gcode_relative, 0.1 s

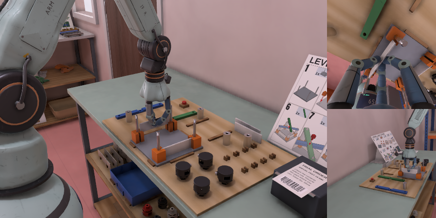R 402 15 70, 2 6 -100, -26 -96 -6, 2, tips 0 -11 147, 7 6 145, -6 5 146. Base. Camera -223 -582 517, 67 60 -42, 66 -75 -3

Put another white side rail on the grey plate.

G91 G1 X0.0 Y0.0 Z0.0 A0.0 B0.0 C0.0 S0.0
